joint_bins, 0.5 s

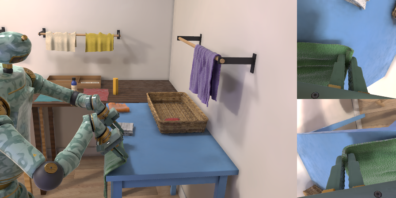R joints 67 36 -62 115 64 -107 8, 586 -150 78, 64 1 -77, -77 1 -64, 8. L joints 69 27 -65 111 63 -113 14, 584 98 76, 64 -1 -77, 77 0 64, 8. Torso joints 237. Base. Camera 504 -1221 715, 15 93 -33, 99 -15 4

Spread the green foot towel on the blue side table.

128 128 128 128 128 129 128 14 128 128 128 128 128 128 128 15 128 162 129 128
